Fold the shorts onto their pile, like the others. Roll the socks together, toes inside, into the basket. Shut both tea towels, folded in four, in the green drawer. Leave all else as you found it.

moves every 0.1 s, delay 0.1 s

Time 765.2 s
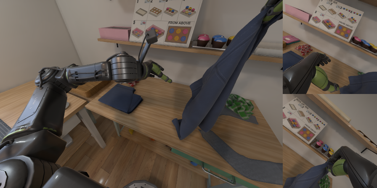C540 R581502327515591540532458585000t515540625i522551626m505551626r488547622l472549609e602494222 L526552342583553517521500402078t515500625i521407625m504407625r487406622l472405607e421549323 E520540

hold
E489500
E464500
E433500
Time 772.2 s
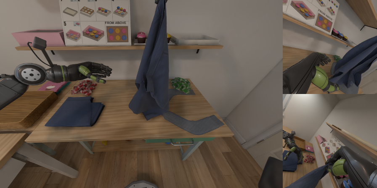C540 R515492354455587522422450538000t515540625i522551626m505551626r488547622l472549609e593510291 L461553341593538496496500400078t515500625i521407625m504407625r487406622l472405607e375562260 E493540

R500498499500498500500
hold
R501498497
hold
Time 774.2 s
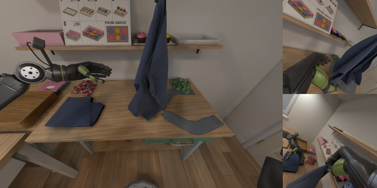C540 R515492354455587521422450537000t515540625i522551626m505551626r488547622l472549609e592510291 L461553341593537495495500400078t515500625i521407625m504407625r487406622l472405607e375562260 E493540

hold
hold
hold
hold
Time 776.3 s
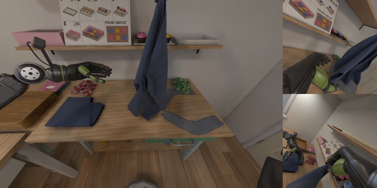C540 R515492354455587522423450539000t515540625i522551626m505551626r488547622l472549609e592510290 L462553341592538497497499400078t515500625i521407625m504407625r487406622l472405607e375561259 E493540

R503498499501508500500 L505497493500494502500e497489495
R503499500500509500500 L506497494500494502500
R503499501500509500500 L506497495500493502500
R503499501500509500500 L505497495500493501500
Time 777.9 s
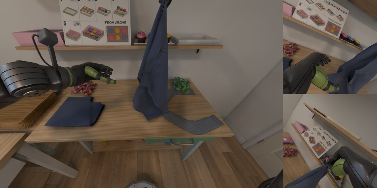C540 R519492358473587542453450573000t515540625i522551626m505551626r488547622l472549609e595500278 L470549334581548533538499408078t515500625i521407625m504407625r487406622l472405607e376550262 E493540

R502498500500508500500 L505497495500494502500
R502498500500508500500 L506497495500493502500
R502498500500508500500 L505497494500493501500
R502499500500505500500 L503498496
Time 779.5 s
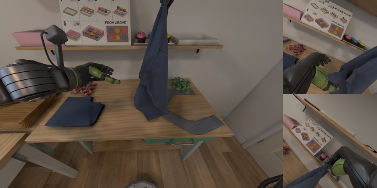C540 R521492359479587545463450579000t515540625i522551626m505551626r488547622l472549609e593497275 L473548332576550542548500412078t515500625i521407625m504407625r487406622l472405607e379547267 E493540

hold
hold
hold
hold
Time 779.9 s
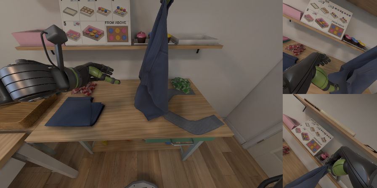C540 R521492359479587545463450579000t515540625i522551626m505551626r488547622l472549609e593497275 L473548332576550542548500412078t515500625i521407625m504407625r487406622l472405607e379547267 E493540

hold
hold
hold
hold
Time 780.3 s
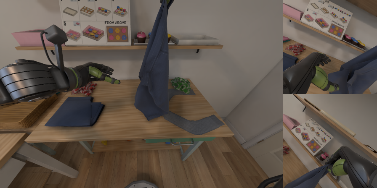C540 R521492359479587545463450579000t515540625i522551626m505551626r488547622l472549609e593497275 L473548332576550542548500412078t515500625i521407625m504407625r487406622l472405607e379547267 E493540

hold
hold
hold
hold
hold
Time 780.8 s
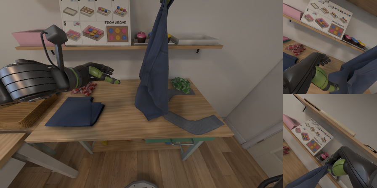C540 R521492359479587545463450579000t515540625i522551626m505551626r488547622l472549609e593497275 L473548332576550542548500412078t515500625i521407625m504407625r487406622l472405607e379547267 E493540

hold
hold
hold
hold
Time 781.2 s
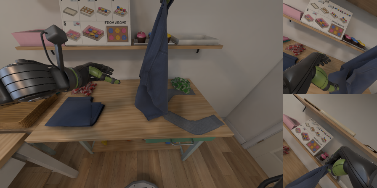C540 R521492359479587545463450579000t515540625i522551626m505551626r488547622l472549609e593497275 L473548332576550542548500412078t515500625i521407625m504407625r487406622l472405607e379547267 E493540

hold
hold
hold
hold
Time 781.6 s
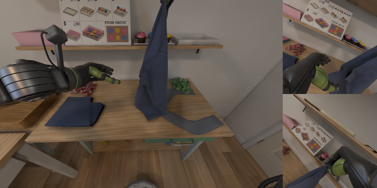C540 R521492359479587545463450579000t515540625i522551626m505551626r488547622l472549609e593497275 L473548332576550542548500412078t515500625i521407625m504407625r487406622l472405607e379547267 E493540

hold
hold
hold
hold
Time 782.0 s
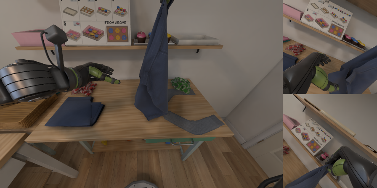C540 R521492359479587545463450579000t515540625i522551626m505551626r488547622l472549609e593497275 L473548332576550542548500412078t515500625i521407625m504407625r487406622l472405607e379547267 E493540

hold
hold
hold
hold
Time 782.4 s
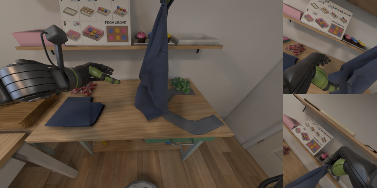C540 R521492359479587545463450579000t515540625i522551626m505551626r488547622l472549609e593497275 L473548332576550542548500412078t515500625i521407625m504407625r487406622l472405607e379547267 E493540

hold
hold
hold
hold
hold
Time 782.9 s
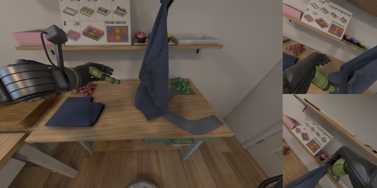C540 R521492359479587545463450579000t515540625i522551626m505551626r488547622l472549609e593497275 L473548332576550542548500412078t515500625i521407625m504407625r487406622l472405607e379547267 E493540

hold
hold
hold
hold
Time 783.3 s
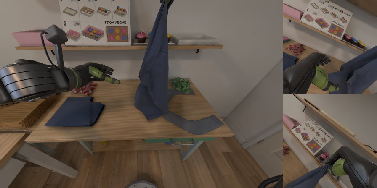C540 R521492359479587545463450579000t515540625i522551626m505551626r488547622l472549609e593497275 L473548332576550542548500412078t515500625i521407625m504407625r487406622l472405607e379547267 E493540

hold
hold
hold
hold
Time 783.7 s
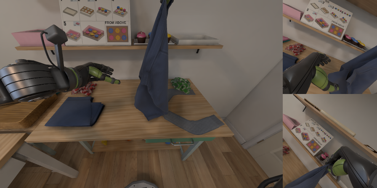C540 R521492359479587545463450579000t515540625i522551626m505551626r488547622l472549609e593497275 L473548332576550542548500412078t515500625i521407625m504407625r487406622l472405607e379547267 E493540

hold
hold
hold
hold
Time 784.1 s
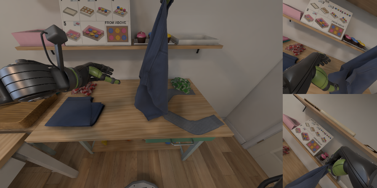C540 R521492359479587545463450579000t515540625i522551626m505551626r488547622l472549609e593497275 L473548332576550542548500412078t515500625i521407625m504407625r487406622l472405607e379547267 E493540

hold
hold
hold
hold
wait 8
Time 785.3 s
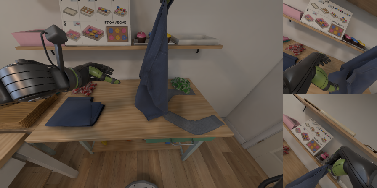C540 R521492359479587545463450579000t515540625i522551626m505551626r488547622l472549609e593497275 L473548332576550542548500412078t515500625i521407625m504407625r487406622l472405607e379547267 E493540

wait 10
L508502501498500499500t500497500i500505500m500505500r500505500l501507502
L515505503497501498500
L519506505496501497500t500497500i500505500m500505500r500505500
L518506505496501497500t500497500i500504500m500504500r500504500
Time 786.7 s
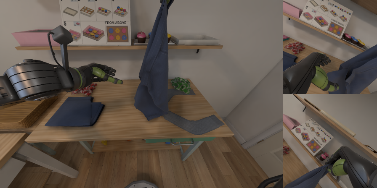C540 R521492359479587545463450579000t515540625i522551626m505551626r488547622l472549609e593497275 L477550333578549539547496412071t515498625i521411625m504411625r487411622l473411609e383547272 E493540

L518506505496502496500t500497500
L518506505496502496500t500497500i500501500
L518506504496501497500t500497500e511501514
L517506504496501497500i500502500m500501500e513499513
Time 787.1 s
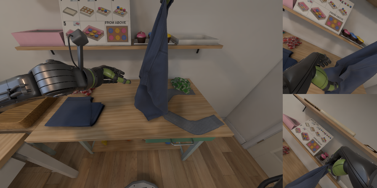C540 R521492359479587545463450579000t515540625i522551626m505551626r488547622l472549609e593497275 L484553336581548535545489411065t515495625i521415625m504414625r487414622l473412609e386548277 E493540

L518506504496501497500t501491500i500506500m500503500e512501513
L518506504496501497500t500498500i500502500m500501500
L518507505498501498500t500501500i500498500m500499500
L519509506i500496500
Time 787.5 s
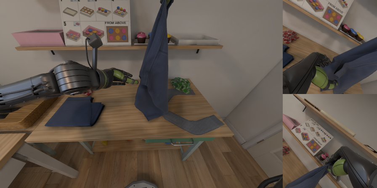C540 R521492359479587545463450579000t515540625i522551626m505551626r488547622l472549609e593497275 L492556338583546531543482411056t515489625i521418625m504416625r487414622l473412609e392549282 E493540

L519509506
L519509505
L519509505
L517508505e516502511
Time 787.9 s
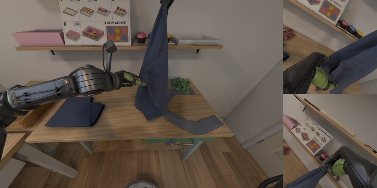C540 R521492359479587545463450579000t515540625i522551626m505551626r488547622l472549609e593497275 L500560341584546530542481411062t515492625i521415625m504415625r487414622l473412609e399552288 E493540

L510505503
hold
hold
hold
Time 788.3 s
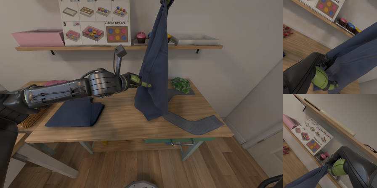C540 R521493359479587545463450579000t515540625i522551626m505551626r488547622l472549609e593497275 L505563343584546530542481411062t515492625i521415625m504415625r487414622l473412609e403552291 E493540

hold
hold
L499499499
hold
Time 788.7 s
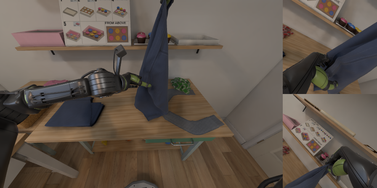C540 R521493359479587545463450579000t515540625i522551626m505551626r488547622l472549609e593497275 L505563343584546530542481411062t515492625i521415625m504415625r487414622l473412609e403552291 E493540

hold
hold
hold
hold
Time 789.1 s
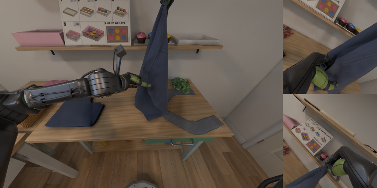C540 R521493359479587545463450579000t515540625i522551626m505551626r488547622l472549609e593497275 L505563343584546530542481411062t515492625i521415625m504415625r487414622l473412609e403552291 E493540

hold
hold
hold
hold
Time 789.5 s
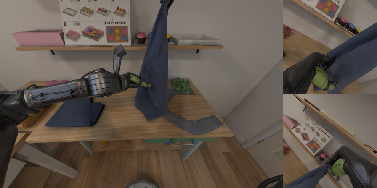C540 R521493359479587545463450579000t515540625i522551626m505551626r488547622l472549609e593497275 L505563343584546530542481411062t515492625i521415625m504415625r487414622l473412609e403552291 E493540

hold
hold
hold
hold
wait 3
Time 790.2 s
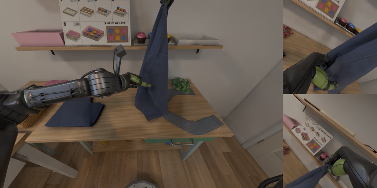C540 R521493359479587545463450579000t515540625i522551626m505551626r488547622l472549609e593497275 L505563343584546530542481411062t515492625i521415625m504415625r487414622l473412609e403552291 E493540

hold
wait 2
Lt500499500i500502500m500502500r500502500l500502501
Lt500496500i500505500m500505500r500505500l500506500
Li500505500m500505500r500505500
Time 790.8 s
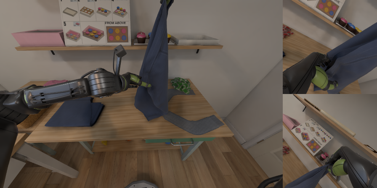C540 R521493359479587545463450579000t515540625i522551626m505551626r488547622l472549609e593497275 L505563343584546530542481411062t515492625i521415625m504415625r487415622l473412609e403552291 E493540

Lt500496500i500505500m500505500r500505500l499504500
Lt500496500i500505500m500505500r500505500l499505500
Li500505500m500505500r500505500l500506500
Lt500496500i500505500m500505500r500505500l500505500
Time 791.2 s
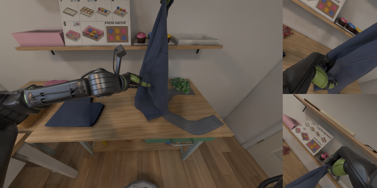C540 R521493359479587545463450579000t515540625i522551626m505551626r488547622l472549609e593497275 L505563343584546530542481411050t515487625i521422625m504422625r488421622l472420609e403552291 E493540

Lt500496500i500505500m500505500r500505500l500505500
Lt500495500i500505500m500505500r500505500l500505500
Lt500495500i500505500m500505500r500505500l500505500
Lt500495500i500505500m500505500r500505500l500505500
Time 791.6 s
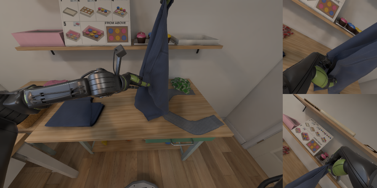C540 R521493359479587545463450579000t515540625i522551626m505551626r488547622l472549609e593497275 L505563343584546530542481411037t515481625i521429625m504429625r488429622l473428609e403552291 E493540

Lt500494500i500505500m500505500r500505500l500505500
Lt500494500i500505500m500505500r500505500l500505500
Lt500494500i500505500m500505500r500505500l500505500
Lt500494500i500505500m500505500r500505500l500505500
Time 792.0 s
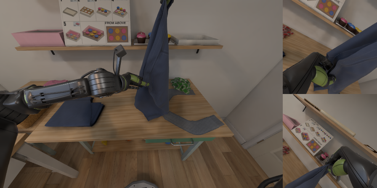C540 R521493359479587545463450579000t515540625i522551626m505551626r488547622l472549609e593497275 L505563343584546530542481411026t515475625i521435625m504435625r488434622l473433609e403552291 E493540

Lt500494500i500506500m500505500r500506500l500505500
Lt500494500i500506500m500505500r500506500l500505500
Lt500494500i500506500m500505500r500506500l500505500
Lt500494500i500506500m500505500r500506500l500505500
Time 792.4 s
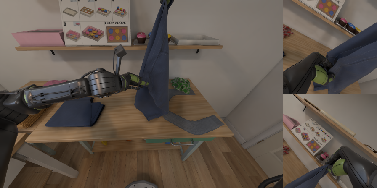C540 R521493359479587545463450579000t515540625i522551626m505551626r488547622l472549609e593497275 L505563343584546530542481411010t515467625i521442626m504442625r488442622l473440609e403552291 E493540

Lt500494500i500506500m500505500r500506500l500505500
Lt500493499i500507499m500506500r500506500l500505500
Lt500492499i500507498m500506499r500506500l500505500
Lm500506499l500505500
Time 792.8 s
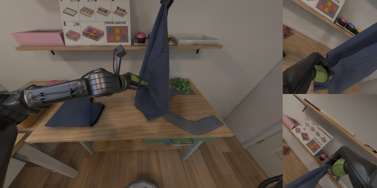C540 R521493359479587545463450579000t515540625i522551626m505551626r488547622l472549609e593497275 L505563343584546530542481411001t515463625i521447626m504447626r487449622l472446609e403552291 E493540

Lt501487496i499508497m500503498
Lt502474489i498515494m501507496
Lt504463481i497521490m501510494
Lt504463481i497523490
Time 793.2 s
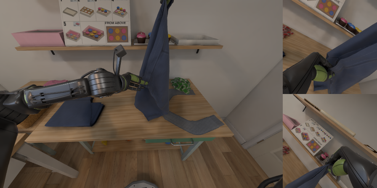C540 R521493359479587545463450579000t515540625i522551626m505551626r488547622l472549609e593497275 L505563343584546530542481411000t515462625i522447626m504449626r487453622l472451609e403552291 E493540

hold
hold
Lt505463481
hold
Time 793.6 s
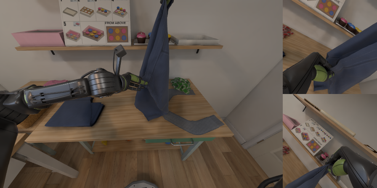C540 R521493359479587545463450579000t515540625i522551626m505551626r488547622l472549609e593497275 L505563343584546530542481411000t515461625i521447626m504450625r487453622l472451609e403552291 E493540

hold
hold
hold
hold
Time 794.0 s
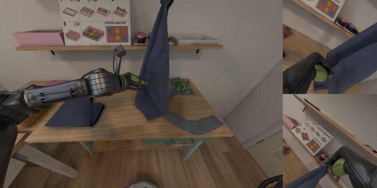C540 R521493359479587545463450579000t515540625i522551626m505551626r488547622l472549609e593497275 L505563343584546530542481411000t515461625i521447626m504450625r487453622l473451609e403552291 E493540

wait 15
R500499498500502500500 L490492499501500504500
R501499498500503500500 L482485499502501508500
R501499497500503500500 L478482500503501510500
R500499497500503500500 L478483500503502510500
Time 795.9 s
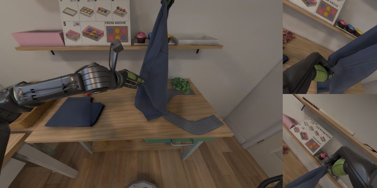C540 R521493359480587546466450580000t515540625i522551626m505551626r488547622l472549609e593497274 L500560343580551530543486411000t515461625i521447626m504450625r487453622l472451609e400549289 E493540

R501500498500503500500 L478483500503502510500
R501500498500503500500 L479483500503501510500e489483488
R501500498500503500500 L480483500503501510500
R501499498501503500500 L479483500503501510500
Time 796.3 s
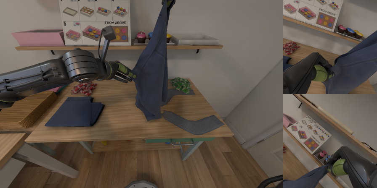C540 R522493359482587546469450581000t515540625i522551626m505551626r488547622l472549609e593496273 L490553344572562531542497409000t515461625i521447626m504450625r487453622l472451609e396542285 E493540

R502499498501503500500 L479483500503502510500
R501500497500503500500 L479483500503502510500
R501500497 L479483500503501510500
R501500498500503500500 L479483500504501510500
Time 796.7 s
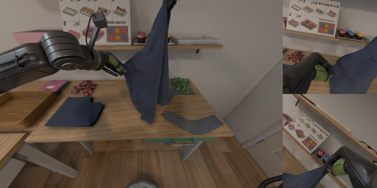C540 R523494359484587548473450582000t515540625i522551626m505551626r488547622l472549609e593495272 L480546344562571533539508408000t515461625i521447626m504450625r487453622l473451609e391536279 E493540

R502500498500503500500 L480484500504501510500
R502499498500503500500 L480484500503501510500
R502499498500503500500 L479484500503501510500
R502500498500503500500 L480483500503502510500e495490490
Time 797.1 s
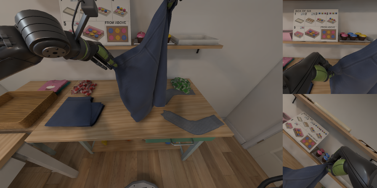C540 R524494359486587548476450583000t515540625i522551626m505551626r488547622l472549609e592495271 L471540345552577535536517408000t515461625i521447626m504450625r487453622l473451609e389534276 E493540

R502500497500504500500e500500501 L484479501503502511500e499486493
R503500496500504500500 L489474502503501511500
R503501496500504500500 L492472502504501511500
R503500496500504500500e500500500 L493471502504502512500
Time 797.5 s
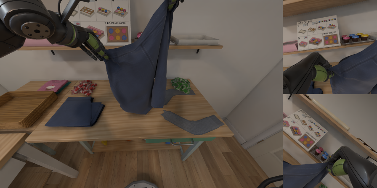C540 R525495358489587549481450584000t515540625i522551626m505551626r488547622l472549609e592494271 L465531346540583538531527409000t515461625i521447626m504450625r487453622l473451609e389529273 E493540

R502500495500504500500e500502502 L492472502504502512500
R503500496500505500500e500502502 L491472503504501511500
R503500496500505500500 L491472503504501511500
R502499496500504500500 L491472502504502512500
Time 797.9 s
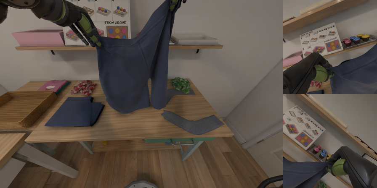C540 R526496357493587550486450585000t515540625i522551626m505551626r488547622l472549609e592494271 L460519348527587542523536410000t515461625i521447626m504450625r487453622l473451609e392522273 E493540

R502500496500504500500 L491473502503502512500
R503500496500504500500e500501502 L491473502503501511500
R503500495500504500500e500503505 L492472503504501511500
R503501496500505501500e500502504 L492472503504501512500
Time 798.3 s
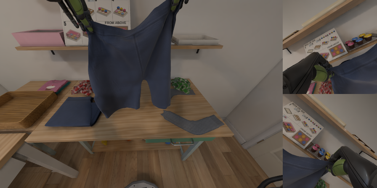C540 R527496356496587550491450586000t515540625i522551626m505551626r488547622l472549609e592494271 L456508350512588545513544411000t515461625i521447626m504450625r487453622l473451609e396517272 E493540

R503501496500505500500 L491473502504502512500
R502500496500504500500 L491474502504502511500
L494484500
L498493499501500502500
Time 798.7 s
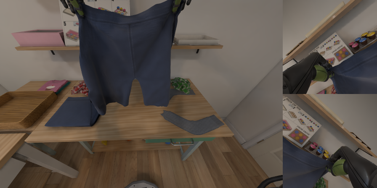C540 R528497355498587550497450587000t515540625i522551626m505551626r488547622l472549609e592494271 L452497352499587550503550413000t515461625i521447626m504450625r487453622l473451609e400511272 E493540

L500499499
hold
hold
hold
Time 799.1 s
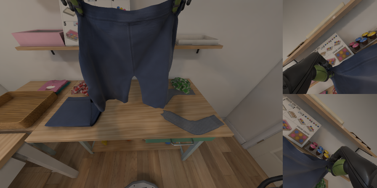C540 R528497355498587550497450587000t515540625i522551626m505551626r488547622l472549609e592494271 L451497352499587550503550413000t515461625i521447626m504450625r487453622l473451609e400511271 E493540

hold
L501498498
hold
hold
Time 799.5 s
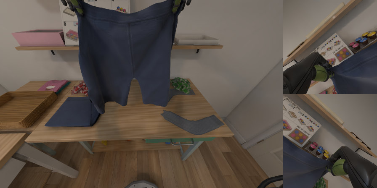C540 R528497355498587550497450587000t515540625i522551626m505551626r488547622l472549609e592494271 L452497352499587550503550413000t515461625i521447626m504450625r487453622l473451609e400511272 E493540

hold
L500499498
hold
hold
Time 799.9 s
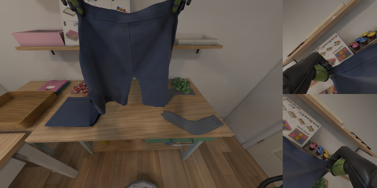C540 R528497355498587550497450587000t515540625i522551626m505551626r488547622l472549609e592494271 L452497352499587550503550413000t515461625i521447626m504450625r487453622l473451609e400511272 E493540

hold
hold
hold
hold
